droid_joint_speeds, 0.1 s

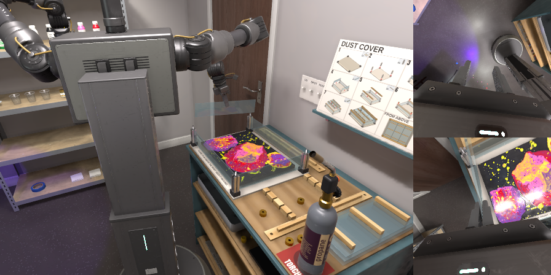R joints 102 54 -125 119 -78 -15 57, 423 -447 1057, 3 -28 -96, -99 -12 0, 4. L joints 142 38 -130 119 -67 32 -53, 452 301 1304, 0 0 -100, -60 -80 0, 50. Torso joints 918. Base. Camera -890 -154 1588, 87 -12 -48, -15 -99 -3

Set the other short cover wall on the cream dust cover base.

[-0.06, -0.06, 0.03, 0.03, 0.06, -0.08, -0.28, 1.00, 0.00, 0.01, 0.00, 0.00, 0.00, 0.00, -0.01, 0.55, 0.000, 0.000, 0.000, 0.00]
